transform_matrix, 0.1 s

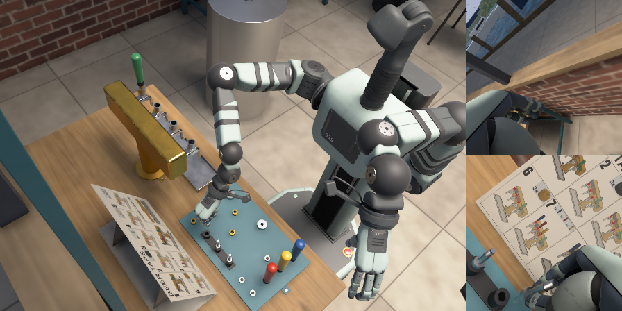R 542 -104 102, 0 0 -100, 99 14 0, 0, tips 12 32 104, 13 49 105, 6 38 53, -8 35 47. L 498 303 542, 1 0 -100, -66 -75 0, 81, tips 13 10 103, 18 -89 104, 3 -89 105, -11 -90 102. Base. Camera 862 337 1237, -39 -43 -81, -80 60 7
right matrix: -0.138 0.990 -0.002 0.542 0.990 0.138 0.002 -0.104 0.002 -0.002 -1.000 0.102; gripper: 0.000; thumb: 0.012 0.032 0.104; index: 0.013 0.049 0.105; middle: 0.006 0.038 0.053; ring: -0.008 0.035 0.047
left matrix: 0.750 -0.661 0.008 0.498 -0.661 -0.750 -0.001 0.303 0.006 -0.005 -1.000 0.542; gripper: 0.081; thumb: 0.013 0.010 0.103; index: 0.018 -0.089 0.104; middle: 0.003 -0.089 0.105; ring: -0.011 -0.090 0.102
base: 0.000 0.000 0.000

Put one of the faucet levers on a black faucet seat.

right matrix: -0.095 0.996 -0.003 0.522 0.996 0.095 0.002 -0.129 0.002 -0.002 -1.000 0.141; thumb: 0.013 0.040 0.101; index: 0.014 0.041 0.103; ring: -0.008 0.036 0.046
left matrix: 0.750 -0.661 0.008 0.498 -0.661 -0.750 -0.001 0.303 0.007 -0.005 -1.000 0.542
